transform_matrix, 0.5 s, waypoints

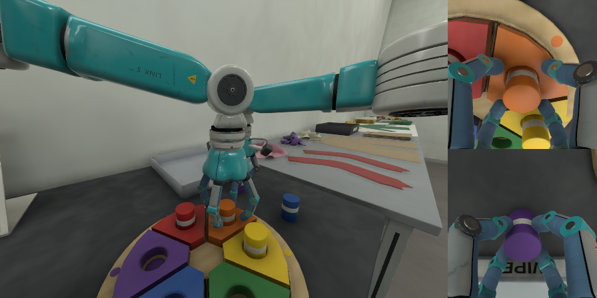R 566 -78 41, 0 0 -100, 16 99 0, 30, tips 0 -22 122, 22 0 122, 0 22 122, -22 0 122. L 418 -28 52, -1 0 -100, 89 -46 -1, 54, tips 0 34 123, 33 0 123, 0 -34 123, -34 0 123. Base. Camera 171 -6 243, 96 -6 -27, -7 -100 0
right matrix: -0.987 0.162 -0.004 0.566 0.162 0.987 -0.004 -0.078 0.003 -0.005 -1.000 0.041; gripper: 0.030; thumb: 0.000 -0.022 0.122; index: 0.022 0.000 0.122; middle: 0.000 0.022 0.122; ring: -0.022 0.000 0.122
left matrix: 0.459 0.888 -0.012 0.418 0.889 -0.459 0.002 -0.028 -0.004 -0.012 -1.000 0.052; gripper: 0.054; thumb: 0.000 0.034 0.123; index: 0.033 0.000 0.123; middle: 0.000 -0.034 0.123; ring: -0.034 0.000 0.123
base: 0.000 0.000 0.000

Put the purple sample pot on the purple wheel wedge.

right matrix: -0.987 0.162 -0.004 0.567 0.162 0.987 -0.004 -0.078 0.003 -0.005 -1.000 0.055; gripper: 0.015; thumb: 0.000 -0.017 0.120; index: 0.015 -0.002 0.119; middle: 0.000 0.014 0.119; ring: -0.016 -0.002 0.120
left matrix: 0.459 0.888 -0.012 0.418 0.889 -0.459 0.002 -0.028 -0.004 -0.012 -1.000 0.063; thumb: 0.000 0.033 0.123; index: 0.034 0.000 0.123
